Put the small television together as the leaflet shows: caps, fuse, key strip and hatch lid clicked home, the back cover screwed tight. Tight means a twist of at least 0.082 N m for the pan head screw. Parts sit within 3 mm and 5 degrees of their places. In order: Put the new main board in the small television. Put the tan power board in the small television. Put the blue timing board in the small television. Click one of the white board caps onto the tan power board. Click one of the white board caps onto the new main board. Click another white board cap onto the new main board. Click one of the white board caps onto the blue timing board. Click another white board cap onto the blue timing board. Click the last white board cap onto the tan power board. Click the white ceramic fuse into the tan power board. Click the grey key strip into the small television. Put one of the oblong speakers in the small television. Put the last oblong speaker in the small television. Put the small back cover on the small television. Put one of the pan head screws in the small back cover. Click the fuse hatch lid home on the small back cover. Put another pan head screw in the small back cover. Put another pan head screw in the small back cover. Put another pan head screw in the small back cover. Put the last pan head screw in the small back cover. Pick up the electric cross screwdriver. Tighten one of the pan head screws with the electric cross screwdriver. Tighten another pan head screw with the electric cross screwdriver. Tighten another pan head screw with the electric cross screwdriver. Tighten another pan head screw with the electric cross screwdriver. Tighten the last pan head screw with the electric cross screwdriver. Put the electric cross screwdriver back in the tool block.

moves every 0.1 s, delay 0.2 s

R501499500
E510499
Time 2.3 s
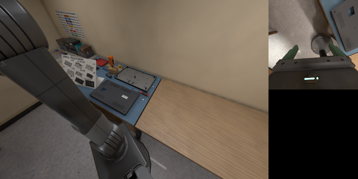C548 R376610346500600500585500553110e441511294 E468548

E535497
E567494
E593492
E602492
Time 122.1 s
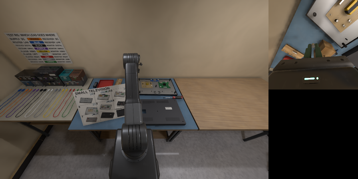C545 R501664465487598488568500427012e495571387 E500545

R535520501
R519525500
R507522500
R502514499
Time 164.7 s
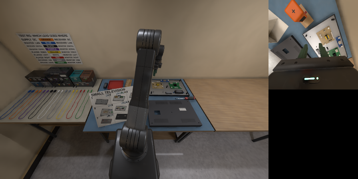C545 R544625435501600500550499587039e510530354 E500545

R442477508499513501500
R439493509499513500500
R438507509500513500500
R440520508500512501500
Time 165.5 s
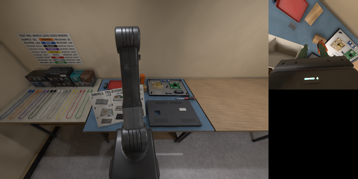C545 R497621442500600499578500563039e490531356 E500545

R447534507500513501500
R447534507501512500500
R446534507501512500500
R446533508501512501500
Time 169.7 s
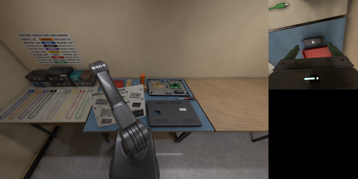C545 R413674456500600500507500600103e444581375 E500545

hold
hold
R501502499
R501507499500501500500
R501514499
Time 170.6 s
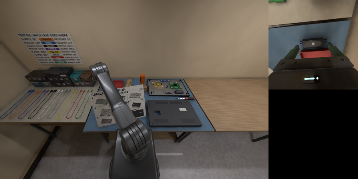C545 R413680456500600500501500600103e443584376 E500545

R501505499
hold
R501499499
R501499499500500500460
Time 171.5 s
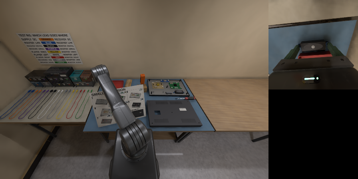C545 R413686455500600500501500600091e443587377 E500545

R501499499500500500490
R501499499500500501490
hold
R501498499500500500500
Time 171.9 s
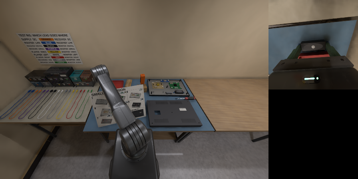C545 R413685455501600500501500600087e443587377 E500545

hold
hold
hold
R501495499
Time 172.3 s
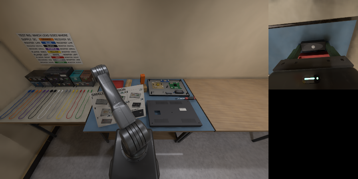C545 R413685455500600500501500600087e443587377 E500545

R501490499
R501484499
R501480499
R501483499
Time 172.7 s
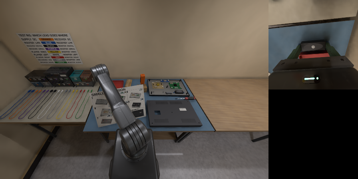C545 R413683455500600500501500600087e443586376 E500545

R501488499
hold
hold
R501499499
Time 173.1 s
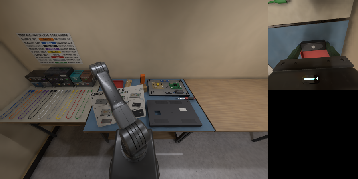C545 R413677455500600500501500600087e444582375 E500545

hold
R502498499
R506495498500502500500
R513490496500504500500
R523483494500506500500
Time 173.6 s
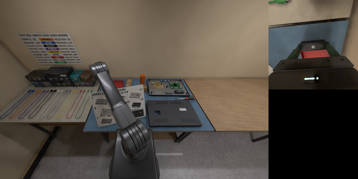C545 R413676455500600500502500600087e444582375 E500545

R532477492500508500500
R538473491500510500500
R540472490500511500500
R540472489500511500500
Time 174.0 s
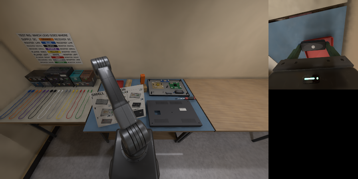C545 R424669453500600500512500599087e449571374 E500545

R540473488499512500500
R540475486499512500500
R540477483500512500500
R540480478500512499500
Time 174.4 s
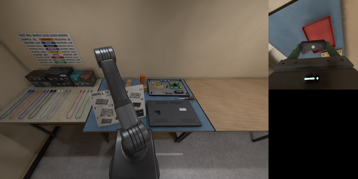C545 R442657448500600500530500595087e460555369 E500545

R539484474500512499500
R537489470500512500500
R536492467500512500500
R534495464499511500500
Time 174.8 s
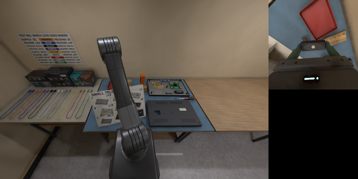C545 R459650438500600500547500588087e470542362 E500545

R533498463499511500500
R534499466500512500500
R537499469500512499500
R541499474499512499500
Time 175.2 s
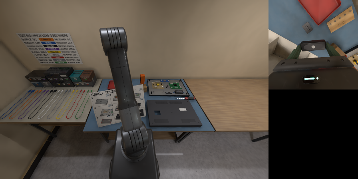C545 R473648422499600500562500578087e478531352 E500545

R544499480500512500500
R546499488500513500500
R548499494500513500500
R548500500500512500500
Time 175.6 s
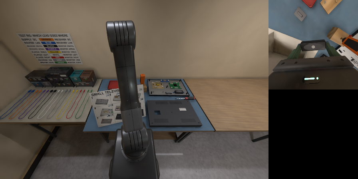C545 R492648412500600500576500565087e486525346 E500545

R548499505500511499500
R548499508500511499500
R547499509500511499500
R547499508500511500500
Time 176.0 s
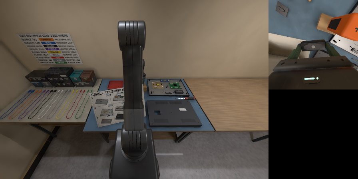C545 R516648414500600500588500548087e499526348 E500545

R547499509500511500500
R548499509500511499500
R547500508500511499500
R546502508500511500500
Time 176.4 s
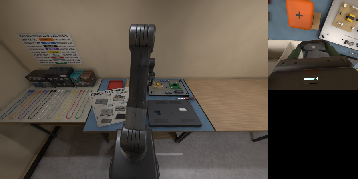C545 R534648417499600500594501534087e507528352 E500545

R546507506500512500500
R543516503501512499500
R537525499501512499500
R530533497500512499500
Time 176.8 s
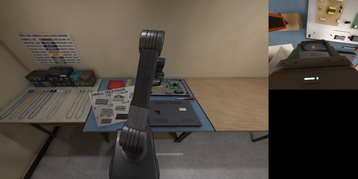C545 R555651420499600499599501516087e517534356 E500545

R524538498500511500500
R513536504500507500500
R503531509500504499500
R496521510501503499500
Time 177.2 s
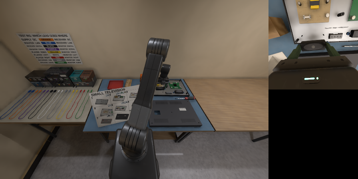C545 R568666420499600499600501500087e527543363 E500545

R494512507
R497504504
hold
R499499499
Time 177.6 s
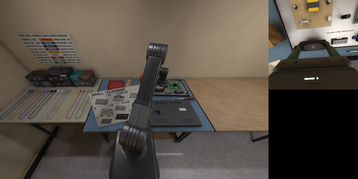C545 R567675424500600500600500496087e529551369 E500545

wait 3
R498499499
R497499499
hold
hold
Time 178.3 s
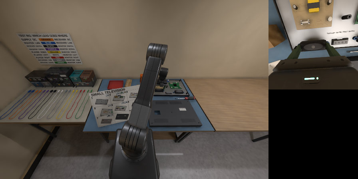C545 R567675424500600500600500496087e529551370 E500545

hold
R499502499
R499505499
R500507499
R500507499
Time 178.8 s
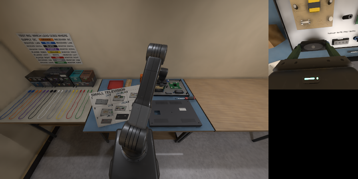C545 R566676424500600500600500496087e529551370 E500545

R499506499
R499506499
R499506499
R499505499
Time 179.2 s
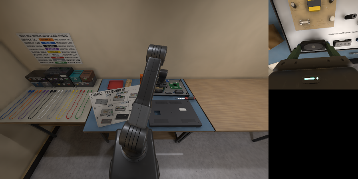C545 R567680424500600500600500496087e529553371 E500545

R499502499
R499502499
hold
hold
R499502499500500500514
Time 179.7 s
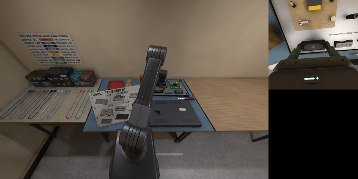C545 R567681424500600500600500496087e529555372 E500545

R499502499500500500506
hold
hold
hold
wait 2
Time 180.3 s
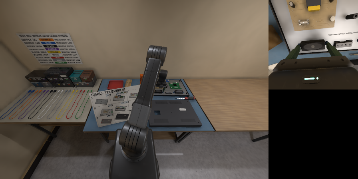C545 R567681424500600500600500496094e529555372 E500545

hold
R498496499
R497488498500500500479
R496478493
R493474484
R486482467
